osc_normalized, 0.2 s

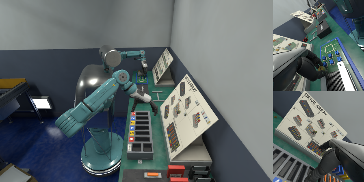R 339 -419 241, 0 0 -100, 94 -35 0, 96, tips 15 -12 123, 21 106 124, 4 106 125. L 540 469 63, 0 0 -100, -22 98 0, 14, tips 15 -31 124, 24 -60 125, 6 -61 125. Base. Camera 221 -966 701, 13 85 -52, 99 -17 -3

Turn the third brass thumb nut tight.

[0.000, 0.000, 0.000, 0.000, 0.000, 0.000, -1.00, 0.000, 0.000, 0.000, 0.000, 0.000, 0.000, 0.000, 0.000, 0.000, -0.002, 0.000, 0.008, -0.001, 0.001, 0.083, 0.99, 0.007, 0.044, 0.009, 0.007, -0.027, 0.006, 0.001, -0.021, 0.008, 0.000, 0.000, 0.000]
